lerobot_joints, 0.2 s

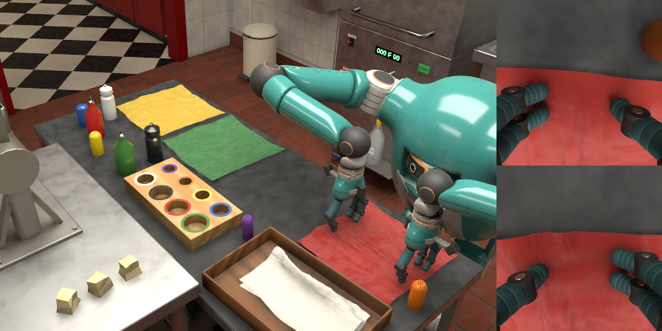R joints 124 60 -83 128 -80 81 97, 376 -82 23, -1 0 -100, -100 5 1, 53, tips 0 -36 145, 12 35 146, -12 34 147. L joints 123 69 -85 130 -80 79 84, 390 130 23, 1 -1 -100, 100 -5 1, 53, tips 0 35 146, 12 -34 147, -12 -34 147. Torso joints 363. Base. Camera 1233 515 902, -55 -61 -57, -75 66 0
{"right_j1.pos": 123.9, "right_j2.pos": 59.6, "right_j3.pos": -83.0, "right_j4.pos": 128.0, "right_j5.pos": -79.9, "right_j6.pos": 81.0, "right_j7.pos": 97.2, "right_grip.pos": 42, "right_thumb_x.pos": 0.0, "right_thumb_y.pos": -35.6, "right_thumb_z.pos": 145.3, "right_index_x.pos": 11.5, "right_index_y.pos": 34.8, "right_index_z.pos": 146.3, "right_middle_x.pos": -11.5, "right_middle_y.pos": 34.1, "right_middle_z.pos": 146.8, "left_j1.pos": 123.5, "left_j2.pos": 69.5, "left_j3.pos": -85.2, "left_j4.pos": 130.3, "left_j5.pos": -80.2, "left_j6.pos": 79.2, "left_j7.pos": 83.8, "left_grip.pos": 42, "left_thumb_x.pos": 0.0, "left_thumb_y.pos": 35.5, "left_thumb_z.pos": 145.8, "left_index_x.pos": 11.5, "left_index_y.pos": -34.4, "left_index_z.pos": 146.6, "left_middle_x.pos": -11.5, "left_middle_y.pos": -34.3, "left_middle_z.pos": 146.9, "t1.pos": 363.3, "forward.pos": 0.0, "left.pos": 0.0, "turn_left.pos": 0.0}

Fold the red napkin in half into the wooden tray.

{"right_j1.pos": 123.7, "right_j2.pos": 59.5, "right_j3.pos": -83.1, "right_j4.pos": 128.1, "right_j5.pos": -80.1, "right_j6.pos": 80.9, "right_j7.pos": 97.3, "right_grip.pos": 42, "right_thumb_x.pos": 0.0, "right_thumb_y.pos": -35.9, "right_thumb_z.pos": 145.2, "right_index_x.pos": 11.5, "right_index_y.pos": 34.9, "right_index_z.pos": 146.2, "right_middle_x.pos": -11.5, "right_middle_y.pos": 34.5, "right_middle_z.pos": 146.7, "left_j1.pos": 124.7, "left_j2.pos": 69.5, "left_j3.pos": -87.0, "left_j4.pos": 130.3, "left_j5.pos": -80.2, "left_j6.pos": 78.2, "left_j7.pos": 83.7, "left_grip.pos": 42, "left_thumb_x.pos": 0.0, "left_thumb_y.pos": 35.4, "left_thumb_z.pos": 145.9, "left_index_x.pos": 11.5, "left_index_y.pos": -34.1, "left_index_z.pos": 146.5, "left_middle_x.pos": -11.5, "left_middle_y.pos": -34.0, "left_middle_z.pos": 146.9, "t1.pos": 362.9, "forward.pos": 0.0, "left.pos": 0.0, "turn_left.pos": 0.0}
